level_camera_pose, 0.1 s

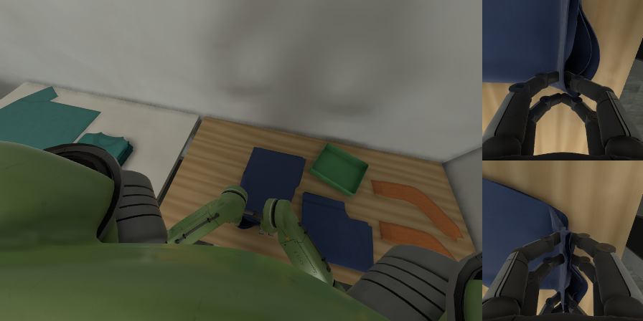R 109 727 98, 1 100 4, -24 4 -97, 0, tips 18 -6 146, 18 10 146, -18 14 145, -18 -3 144. L -23 726 132, 1 100 3, -25 3 -97, 0, tips 19 6 145, 18 -10 146, -18 -6 144, -18 3 145. Base. Camera 789, 0 88 48, 100 0 0
R527682274501600504476504403000t500500500i500500500m500500500r500500500 L494682283501600503475503403000t500500500i500500500m500500500r500500500 B500500500

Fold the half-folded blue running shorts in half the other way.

R529677280502600504476504403000t500526484i500462474m500466480r500533476 L495677288501600504475504403000t500476485i500538474m500532479r500466475
